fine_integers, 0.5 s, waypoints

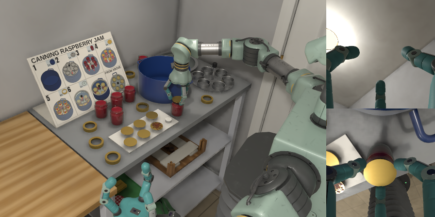R 606 -334 87, 0 0 -100, -93 -38 0, 50, tips 0 -33 147, 28 16 147, -29 17 146. L 298 389 395, 0 0 100, 14 -99 0, 73, tips 0 45 147, 39 -22 146, -38 -23 146. Base. Camera 13 773 926, 42 -70 -58, -83 -55 6
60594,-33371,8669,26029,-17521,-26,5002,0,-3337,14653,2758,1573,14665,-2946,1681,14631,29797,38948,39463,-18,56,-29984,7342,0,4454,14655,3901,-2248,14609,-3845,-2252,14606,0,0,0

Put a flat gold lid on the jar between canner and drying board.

60607,-33401,8243,26035,-17523,-30,5727,0,-3772,14669,3087,1831,14688,-3300,1882,14653,29810,38950,39454,-17,50,-29984,7372,0,4476,14658,3930,-2265,14613,-3864,-2275,14610,0,1,0
